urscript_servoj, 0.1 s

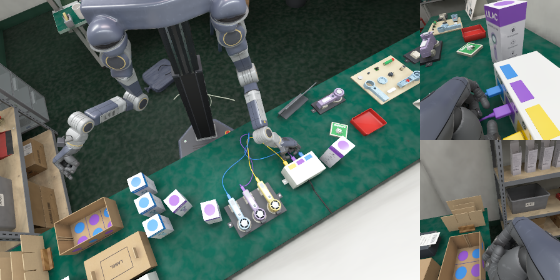R joints 89 13 -48 113 -1 -67 72, 420 -524 306, 71 -3 -71, -6 -100 -1, 0, tips 21 44 80, 17 46 124, 7 44 74, -10 40 66, -22 39 60. L joints 89 15 -92 73 -32 -69 134, 422 436 34, 44 16 -88, 34 -94 0, 10, tips 17 -29 106, 18 -66 108, 6 -43 71, -10 -41 65, -22 -40 56. Torso joints 746. Base. Camera 775 95 1111, -44 -4 -90, 15 98 -12
servoj([1.5594, 0.2191, -0.8457, 1.9789, -0.0246, -1.1753, 1.2626]) # right
rq_move(255) # right
set_thumb([0.021, 0.044, 0.080]) # right
set_index([0.017, 0.046, 0.124]) # right
set_middle([0.007, 0.044, 0.074]) # right
set_ring([-0.010, 0.040, 0.066]) # right
set_little([-0.022, 0.039, 0.060]) # right
servoj([1.5509, 0.2606, -1.6007, 1.2826, -0.5620, -1.2048, 2.3384]) # left
rq_move(227) # left
set_thumb([0.017, -0.029, 0.106]) # left
set_index([0.018, -0.066, 0.108]) # left
set_middle([0.006, -0.043, 0.071]) # left
set_ring([-0.010, -0.041, 0.065]) # left
set_little([-0.022, -0.040, 0.056]) # left
set_torso([0.746])
set_base([0.000, 0.000, 0.0000])

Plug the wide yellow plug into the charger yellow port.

set_index([0.017, 0.048, 0.125]) # right
set_ring([-0.010, 0.040, 0.067]) # right
set_little([-0.023, 0.039, 0.060]) # right
servoj([1.6970, 0.2316, -1.6976, 1.3746, -0.5823, -1.2404, 2.2719]) # left
rq_move(219) # left
set_thumb([0.017, -0.027, 0.106]) # left
set_index([0.018, -0.067, 0.108]) # left
set_middle([0.006, -0.044, 0.074]) # left
set_ring([-0.010, -0.041, 0.066]) # left
set_little([-0.022, -0.040, 0.058]) # left
set_base([-0.001, 0.000, 0.0005])
